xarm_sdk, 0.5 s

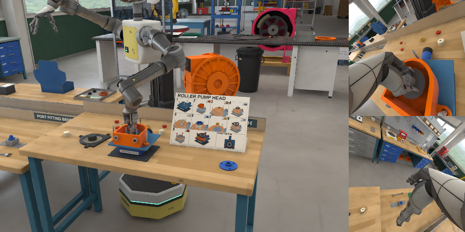R 673 58 1465, 0 0 -100, 100 0 0, 104, tips 9 -10 133, 25 112 135, 7 113 135, -11 113 131. L 419 599 984, 0 2 -100, 16 99 2, 23, tips 15 -30 134, 25 -69 135, 6 -70 135, -11 -46 60. Base. Camera 1055 2022 1638, -50 -79 -35, -84 54 -2
right.set_servo_cartesian([673.1, 58.5, 1465.1, -179.9, 0.1, 90.0])
right.set_gripper_position(850)
right.move_thumb(8.8, -10.0, 133.1)
right.move_index(24.9, 112.2, 134.9)
right.move_middle(6.5, 112.7, 135.3)
right.move_ring(-11.4, 113.1, 131.3)
left.set_servo_cartesian([418.9, 599.0, 984.2, 178.6, 0.0, 170.6])
left.set_gripper_position(186)
left.move_thumb(15.3, -30.4, 133.8)
left.move_index(24.6, -69.0, 135.4)
left.move_middle(6.1, -69.6, 135.2)
left.move_ring(-10.9, -46.2, 60.1)
base.move(0.0, 0.0, 0.0)

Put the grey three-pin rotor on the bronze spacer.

right.set_servo_cartesian([672.6, 58.3, 1465.4, -179.9, 0.2, 90.0])
left.set_servo_cartesian([418.3, 599.1, 974.6, 178.5, 0.1, 170.7])
left.set_gripper_position(65)
left.move_thumb(16.3, -63.3, 120.8)
left.move_index(23.0, -51.2, 129.3)
left.move_middle(5.9, -52.8, 127.9)
left.move_ring(-10.9, -45.7, 60.3)
base.move(-0.1, -0.1, 0.0)
